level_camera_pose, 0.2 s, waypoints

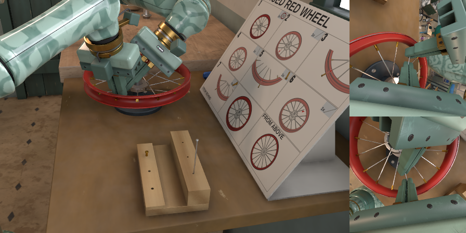R -106 331 667, 11 94 33, 95 -1 -31, 3. L -95 326 702, -66 70 -27, -75 -66 9, 0. Base. Camera 406, 2 50 87, 100 -3 0
R473583417511594533595499469003 L476582425434570473425434509000 B500500500

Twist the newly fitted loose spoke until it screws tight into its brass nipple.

R473583416511594533595500469000 L476582425435571474425435510000
